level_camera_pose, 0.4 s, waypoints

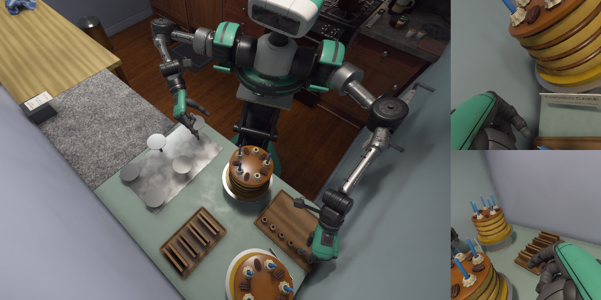R -79 610 458, 70 65 -29, -35 -3 -94, 60, tips 15 -5 124, 15 98 125, 6 44 74, -10 40 66, -22 39 60. L 294 769 53, 1 100 -8, 21 7 97, 9, tips 15 -30 124, 15 -64 125, 6 -43 74, -10 -40 66, -21 -39 59. Base. Camera 887, 1 87 50, 100 -1 0
R480652365570565471465497406060t500500500i500500500m500500500r500500500l500500500 L574692263501600492521507597009t500500500i500500500m500500500r500500500l500500500 B500500500

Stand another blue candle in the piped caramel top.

Rm500500499r500500499 L573702263501600492521507597008t500499500l501500499
